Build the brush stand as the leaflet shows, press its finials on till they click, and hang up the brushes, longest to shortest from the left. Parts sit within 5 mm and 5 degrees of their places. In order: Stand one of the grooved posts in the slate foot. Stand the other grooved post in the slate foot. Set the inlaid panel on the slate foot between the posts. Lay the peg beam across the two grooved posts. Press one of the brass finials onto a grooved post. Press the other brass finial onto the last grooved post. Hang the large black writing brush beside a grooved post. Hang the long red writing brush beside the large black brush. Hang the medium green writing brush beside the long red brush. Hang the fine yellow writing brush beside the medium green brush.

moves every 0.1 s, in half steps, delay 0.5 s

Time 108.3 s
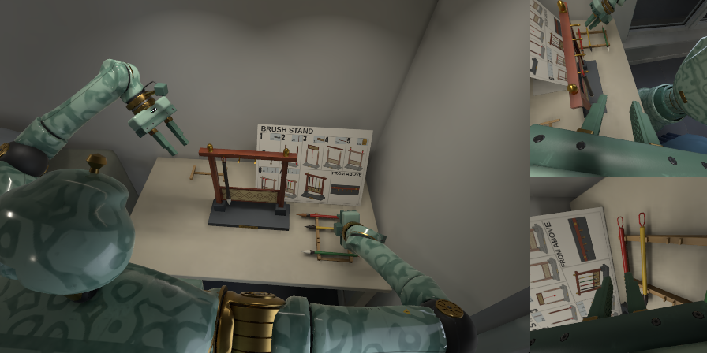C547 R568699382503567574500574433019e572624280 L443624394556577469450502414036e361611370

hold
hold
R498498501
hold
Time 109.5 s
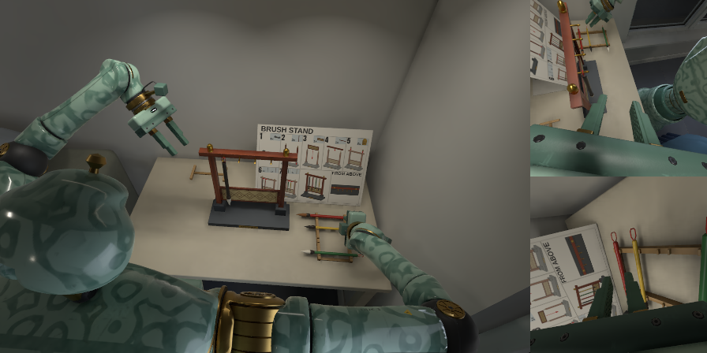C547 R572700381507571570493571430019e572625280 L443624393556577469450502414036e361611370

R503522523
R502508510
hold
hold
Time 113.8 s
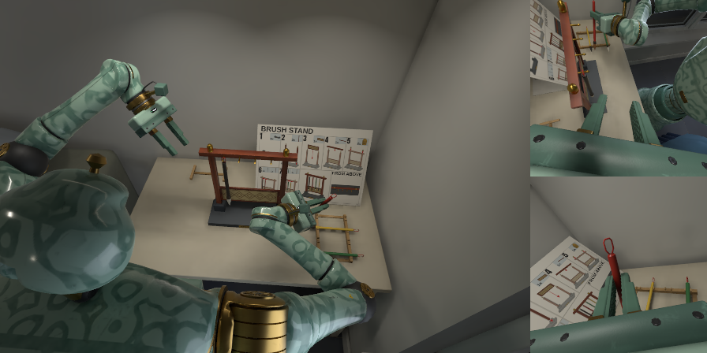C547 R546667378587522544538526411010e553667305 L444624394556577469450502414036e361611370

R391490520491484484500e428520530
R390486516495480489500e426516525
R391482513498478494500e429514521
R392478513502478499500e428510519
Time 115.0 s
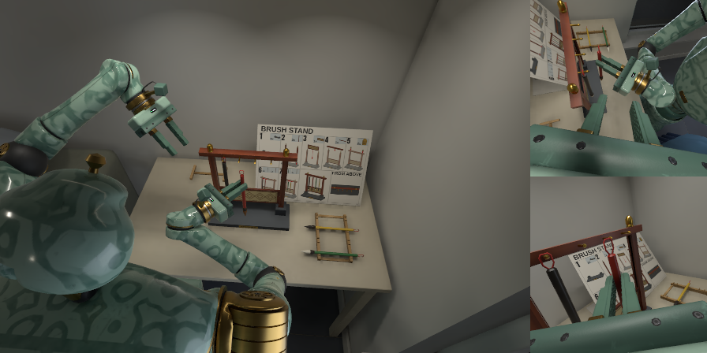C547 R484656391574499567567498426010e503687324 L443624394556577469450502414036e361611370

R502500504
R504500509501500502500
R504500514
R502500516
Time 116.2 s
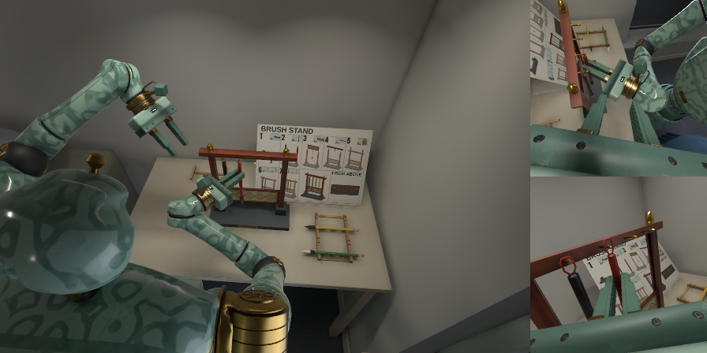C547 R483656401572499569569500428010e502683330 L443624394556577469450502414036e361611370

hold
hold
hold
hold
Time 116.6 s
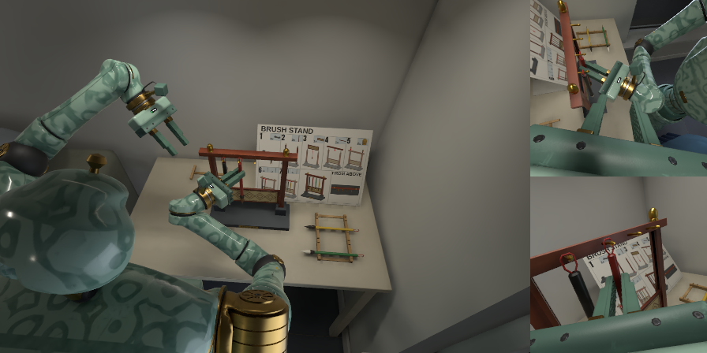C547 R483657403572499570570500428010e503682331 L443624394556577469450502414036e361611370

hold
R499498498
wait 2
R499498498500500500510 L498494494505504496497
R498498494500500500508 L498490490511510491500
R483498481 L497486488518516486500
R475500467 L498484490521518483500
R495510452496500506500 L498482490525520481500
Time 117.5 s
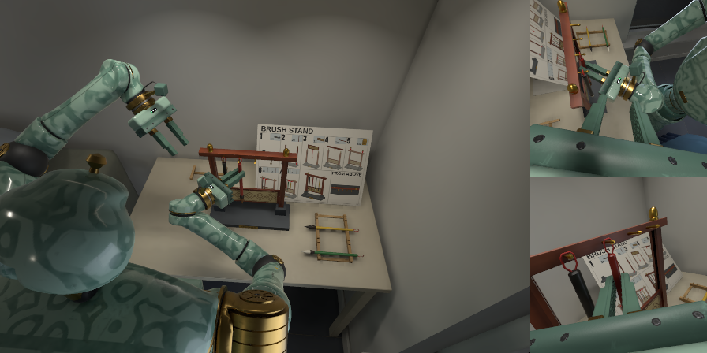C547 R483657403572500570570500428010e503682331 L443624394556577469450502414036e361611370

R529520445494502511503 L497482488525520481500
R566526451493504514500 L499482487525520481500
R589528463493504514500 L499482487525518483500
R602530470495504513500e581508449 L499484487527518482500
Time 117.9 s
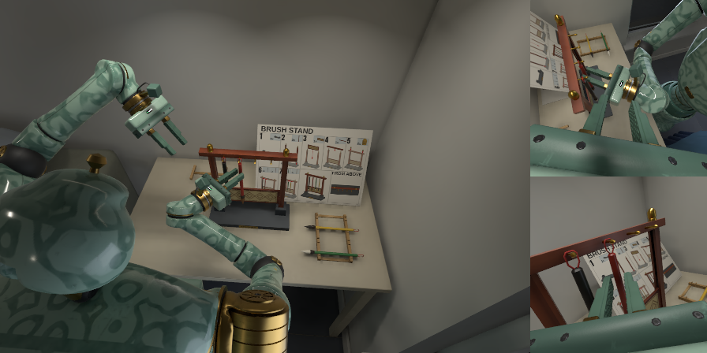C547 R481657400572500570570500428018e501683330 L443622392559575471443514419033e359612370

R603530472495504513500e585500449 L501484487527520482500
R602530475495504515500 L500486489526520485500
R603532476496506517500 L499486487526518485500
R602534479495506519500 L499486487528518484500
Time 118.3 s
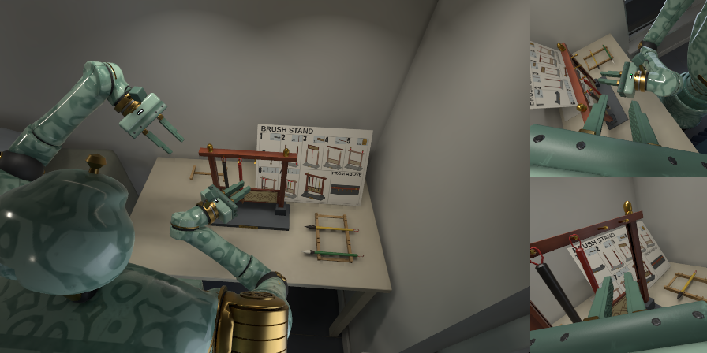C547 R489661390572509569569503428018e504688321 L443618390566571476435537433033e355616369

R600536480496506521500 L499486487528518484500
R598538481497508525500 L502486488528518484500
R595540480497510529500e561470444 L502488488528516484500
R583540480497510534500 L501488487528516484500
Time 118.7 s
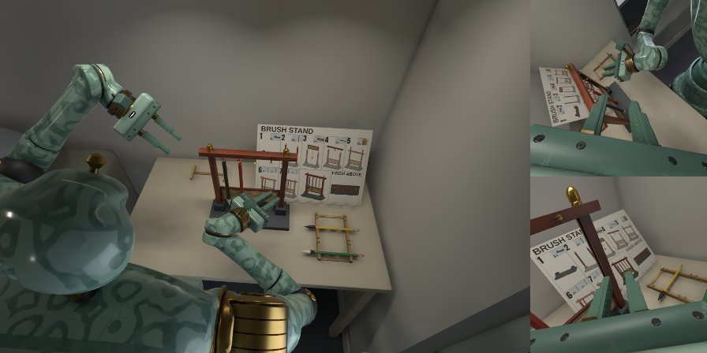C547 R512668384572519567567507426021e522689310 L443615387571567480433557452033e353621369

R566538481498510536500 L499488487531516485500
R547538483498512536500 L500488489531516485500
R532534482499512535500 L500488489529516486500
R519530479500510537500 L500490489530516488500
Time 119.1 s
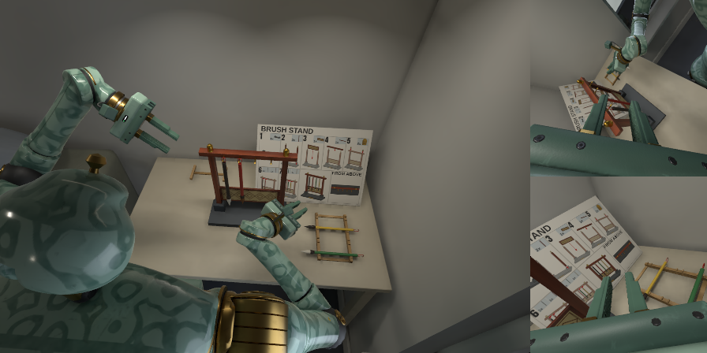C547 R533677380570534563561517423021e537685296 L443612385577562484436573476033e353625369

R512528478500510537500 L502492488531514487500
R504526474501510534500 L501492487531514485500
R501526471502510536500 L500492489531514487500
R499526468502508536500 L501492491531514487500
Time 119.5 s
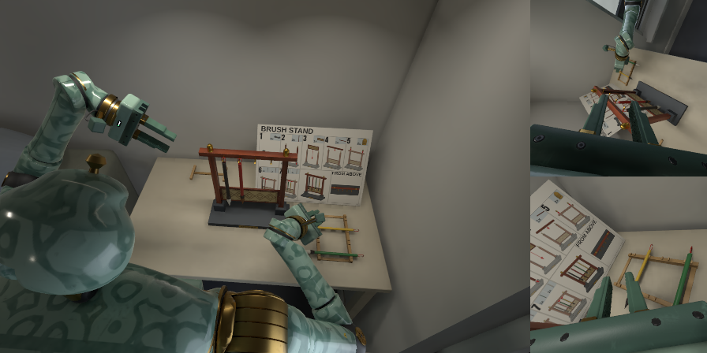C547 R546685377564552557548530418021e545680287 L443610383582556488443582500033e352631368

R503526466500508537500 L502492490531514487500
R506526463500508537500 L502492490531512487500
R507526460500506537500 L502492490531512487500
R511528459500506537500 L502494490533512486500
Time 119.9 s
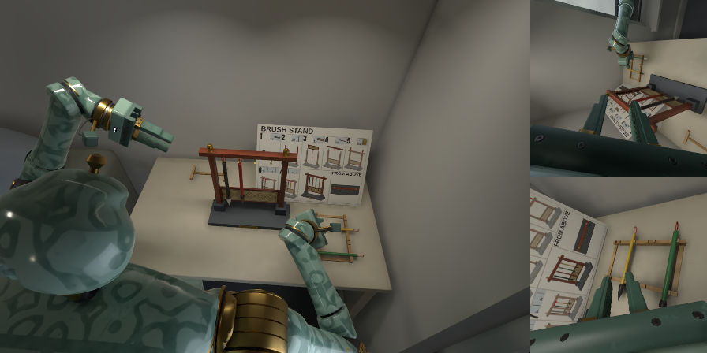C547 R549692372551567553532542415021e544681280 L443608380586550491453584526033e353636367

R515530459499506535500 L502496490534512488500
R517532467499504533500 L501496493532510489500
R516530476500502530500 L501496493534510488500
R511524489501502523500 L504496494533510486500
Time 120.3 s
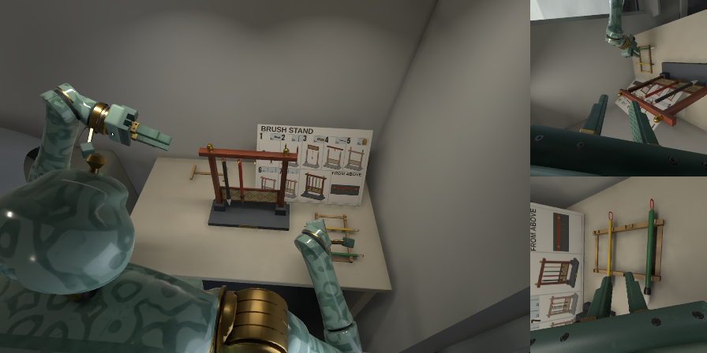C547 R549697364534579551515550414021e544680271 L443606379590544494464579550033e356642367

R506518498501502517500 L507498495531508487500
L507500495530508489500
L507500495528506490500
L507498497523504493500
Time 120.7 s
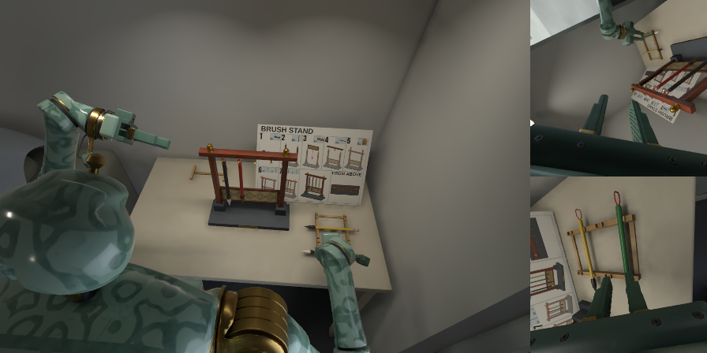C547 R552704357514585550498551414021e543678260 L444606377593537497476566571033e358648365

R500500500 L506498500515502494500
L504500498507502497500
hold
hold
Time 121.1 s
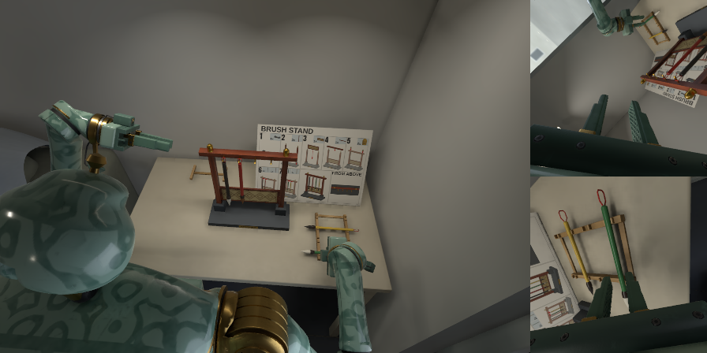C547 R554708356505586551492551414021e542678258 L445605376596529498487549586033e363654364

R500512504498500501500e492510508
R500526511499502503500
R501534517
R501534519500500500500
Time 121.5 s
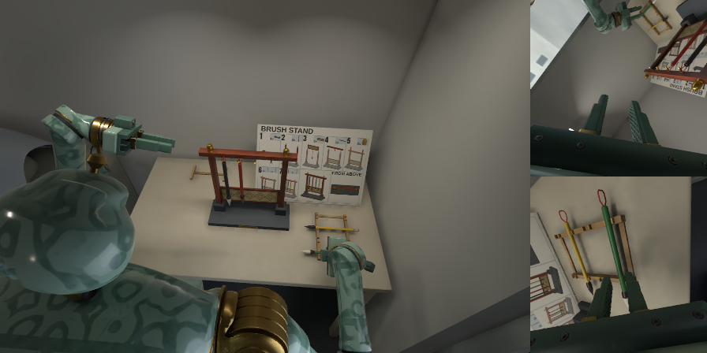C547 R554708356505586551492551414021e542678258 L446605376597526499490541591033e366657362

R501526513
R501516508
R499508503
R500504500
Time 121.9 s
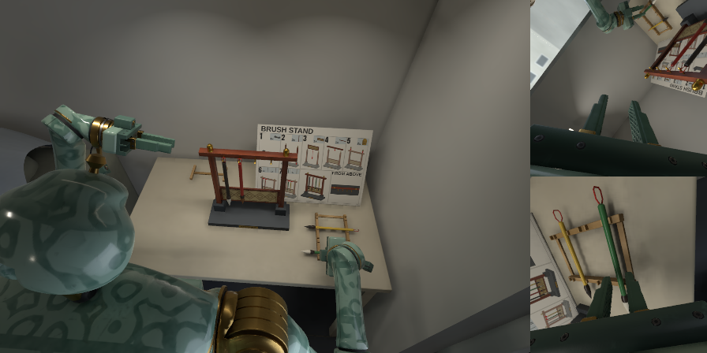C547 R554711358505587550491550414021e541680260 L446605376597526499490541591033e366657362

L501500502
R500504500500500500479
hold
hold
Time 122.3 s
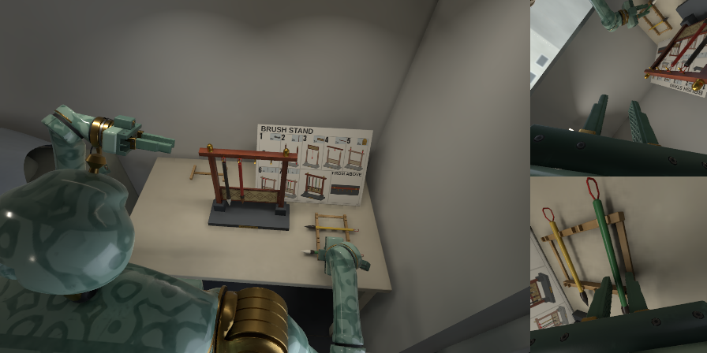C547 R554716360505587550491550414021e540682263 L446605376597526499490541591033e366657362

hold
hold
hold
hold
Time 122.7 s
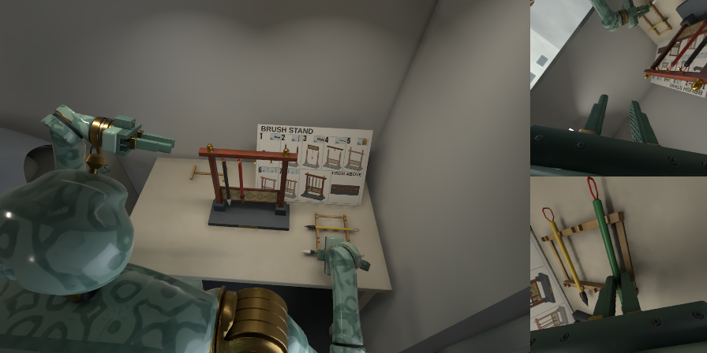C547 R554716361505586550492550414009e540682263 L446605376597526499490541591033e366657362

hold
R499482498
R499462498500498500500e516488502
R497446497500486500500e529478501
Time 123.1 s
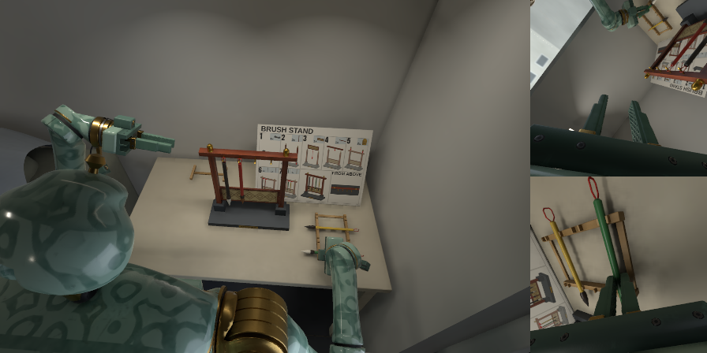C547 R554716361505586550492550414009e539682263 L446605376597526499490541591033e366657362

R490438498500472500500e539466501
R482438499499464498500e542460502
R476440499501462497500e538462503 Le506502500
R470444500502460499500
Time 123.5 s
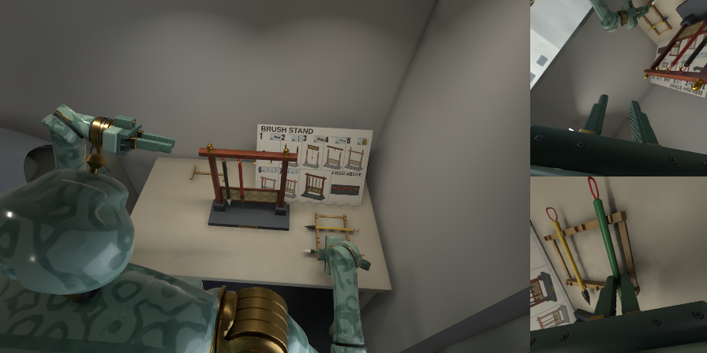C547 R554714361505586550492550414009e540681263 L446605376597526499490541591033e366657362

R466444501504460500500
R463446500506462500500
R461446499506462500500
R460446502506462500500
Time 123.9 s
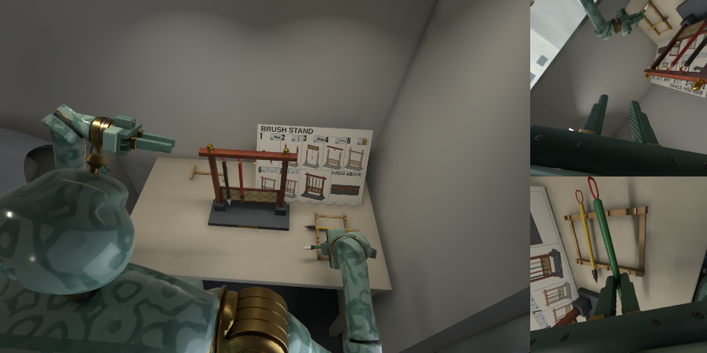C547 R551701360496586550510550414009e547675263 L446605376597526499490541591033e366657362

R458446503508462499500e519478520
R456446503511462500500e516484522
R454446504511462500500e517480521
R454448504511462500500e517478525
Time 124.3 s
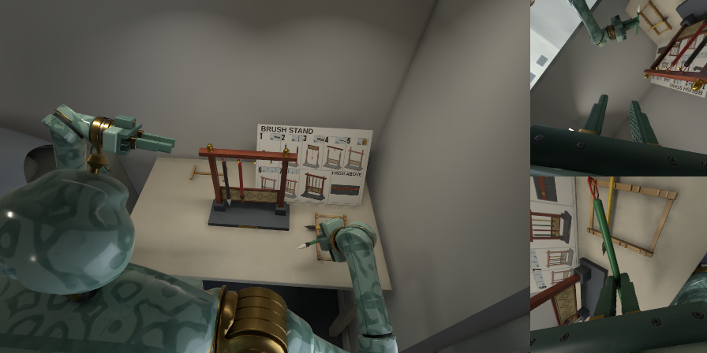C547 R544690360482585550534553422009e554668264 L446605376597526499490541591033e367658362

R453450502513464501500
R451450503513464501500
R452450505513464501500
R452450505516464502500
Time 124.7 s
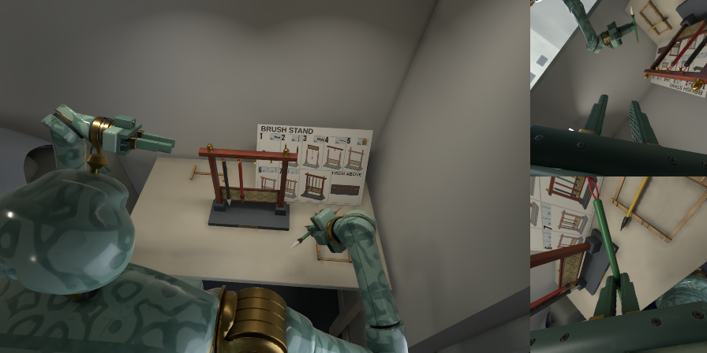C547 R535678361469582548555557439009e559663268 L446605376597526499490541591033e367658362

R450450506518466501500
R448452506518466501500
R447452507520466502500
R447452507521466504500
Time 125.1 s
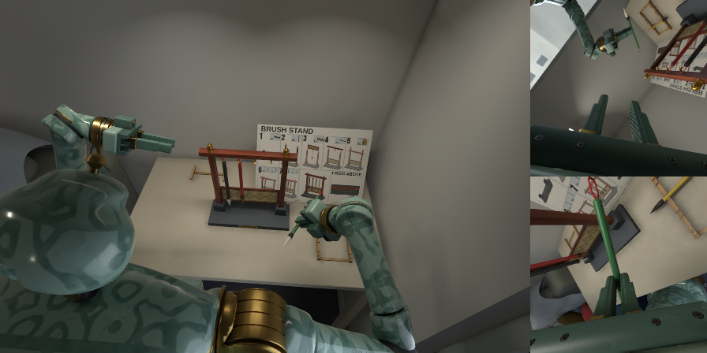C547 R524667362457578545569561461009e562658273 L446605376597526499490541591033e367658362

R446452505521468504500e498500542
R447454507521468504500e494504548
R445454508523468503500
R445456508524470505500
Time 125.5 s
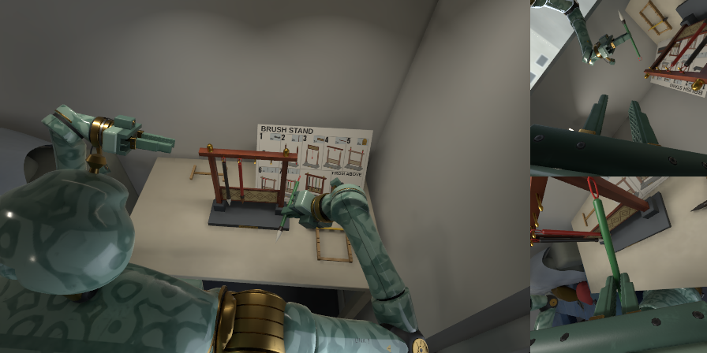C547 R514657363445573541576564488009e565653280 L446605376597526499490541591033e367658362

R447458507526470504500
R445458508526470504500
R444458511526472504500
R443458509526474506500
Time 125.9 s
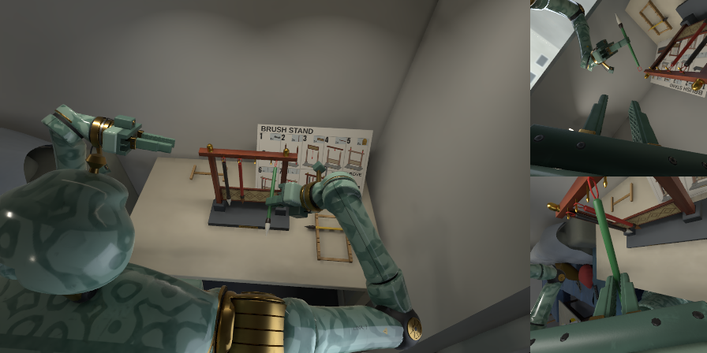C547 R502647365434565537574565517009e565652289 L446605376597526499490541591033e367657362

R445460508527474508500
R443462509529474507500
R443464509529476507500
R442464507529476507500e449524558
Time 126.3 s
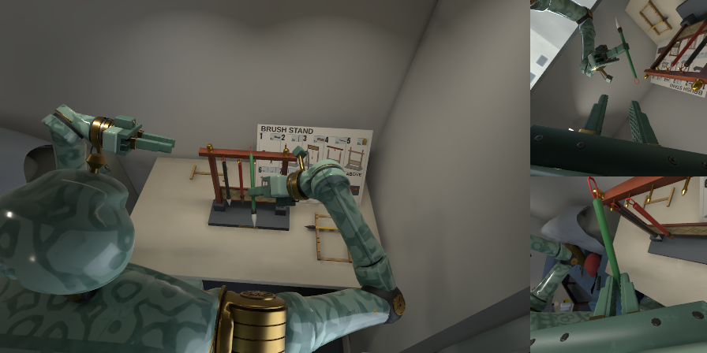C547 R490638367425557532565561545009e562654301 L446605376597526499490541591033e367658362

R444468506529478507500
R448474506527480508500
R454478504525482507500
R465484504520488507500
